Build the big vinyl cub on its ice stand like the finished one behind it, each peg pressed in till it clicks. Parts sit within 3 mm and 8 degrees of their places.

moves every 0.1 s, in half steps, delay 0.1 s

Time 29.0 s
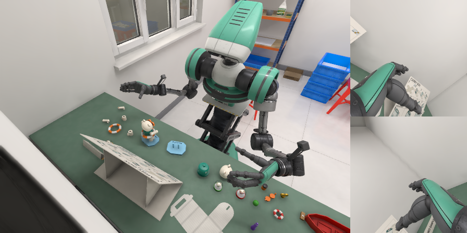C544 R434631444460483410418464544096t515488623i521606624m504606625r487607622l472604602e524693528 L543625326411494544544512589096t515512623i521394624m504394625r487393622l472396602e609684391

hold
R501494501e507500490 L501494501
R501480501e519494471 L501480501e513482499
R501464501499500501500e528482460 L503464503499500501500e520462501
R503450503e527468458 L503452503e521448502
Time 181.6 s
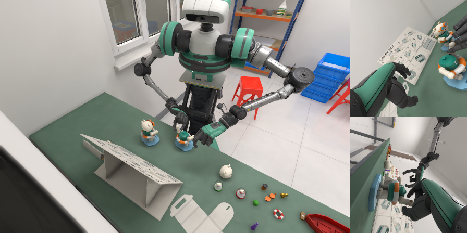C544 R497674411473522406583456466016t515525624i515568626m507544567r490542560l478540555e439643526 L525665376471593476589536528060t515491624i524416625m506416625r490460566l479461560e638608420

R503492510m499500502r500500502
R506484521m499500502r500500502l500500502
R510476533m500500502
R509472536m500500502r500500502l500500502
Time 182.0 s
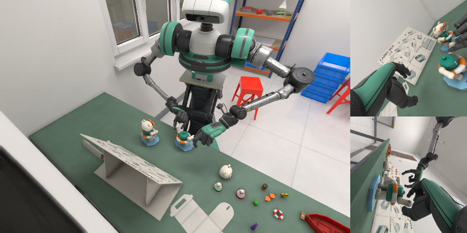C544 R497673413473522406583456466016t515525624i515568625m506544571r490541564l478540557e438642528 L525665376471593476589536528060t515491624i524416625m506416625r490460566l479461560e638608420

R507478528m500500502r500499501
R504486516m500500502l501500501
hold
Rl501499501
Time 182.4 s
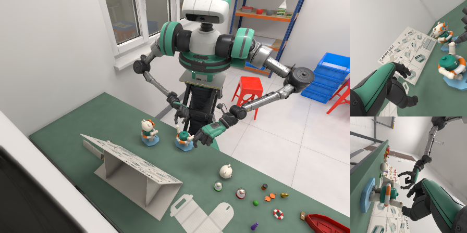C544 R499669419473522406583456466016t515525624i515568625m506543573r490540566l478540559e437640532 L525665376471593476589536528060t515491624i524416625m506416625r490460566l479461560e638608420

hold
hold
R498494501503502492500t500501500 L501502502507500505500t500496500i500503500m500503500
R497490499504506487500t500505499i500496499l500500499 L503504505513502512500t500491500i500508500m500508500
R497490499505506484500t500501500i500499500l500501500 L505506504514502513500t500487500i500512500m500512500
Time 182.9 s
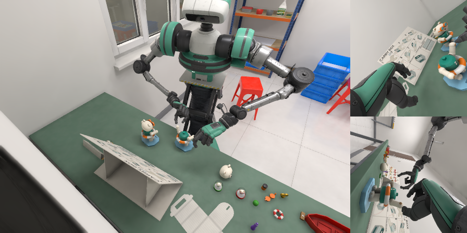C544 R499668419473523406582455465016t515525624i515568625m506543574r490540566l479539560e437640532 L525665376470593478589536529059t515490624i524416625m506416625r490460566l479461560e638608420

R497492499506506486500t501505499i501495499l500500499 L504506503511502512500t500489500i500512500m500512500e503482496
R498492501506506486500t501511497i501489497m500500497r500500497l500500498 L502506504510502511500t500490500i500511500m500511500
R498492501506506486500t500501500i500499500m499500500r500501500l500499500 L501504502510502511500t500493500i500506500m500504500
R497492499504506487500t499494502i499505502m500500501l500500501 L501504506513502512500t500498500i500504500m500504500
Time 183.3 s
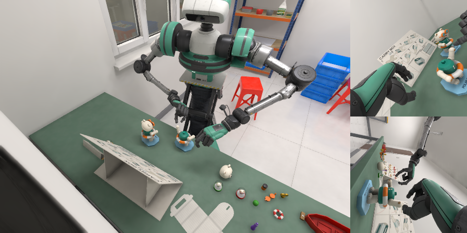C544 R498667419472530409575448460007t516531623i516563624m506543573r490540565l479539559e438640533 L526666377461591486586541531032t515477624i524430626m506430625r490460566l479461560e639605420

R497492499504504487500r500500502 L503504501510500511500t500498500
R497492499504504487500t500495501 L503506501512500510500t501491498i499506499m500505499r500500499l500500499
R497492499506506486500 L502506504512502510500t500499500i500501500m501501500r500499500e506532515
R496492500509508482500 L503510505517502516500t501492498i500504499m500504499r500500499
